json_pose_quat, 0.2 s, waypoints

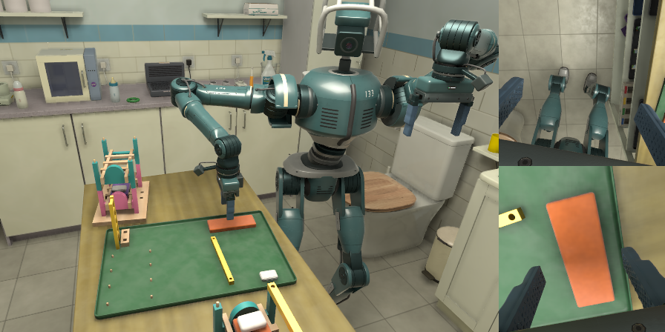R 278 -405 73, -1 0 -100, -99 -15 1, 76. L 477 62 406, 0 0 -100, 0 -100 0, 110. Base. Camera 1202 -458 691, -88 11 -45, 11 99 4
{"right": {"position": [0.278, -0.405, 0.073], "rotation": [0.003, 0.759, -0.652, -0.002], "gripper": 0.076}, "left": {"position": [0.477, 0.062, 0.406], "rotation": [0.000, 1.000, 0.000, 0.000], "gripper": 0.110}, "base": [0.000, 0.000, 0.000]}

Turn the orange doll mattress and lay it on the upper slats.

{"right": {"position": [0.279, -0.405, 0.066], "rotation": [0.001, 0.759, -0.652, 0.002], "gripper": 0.072}}
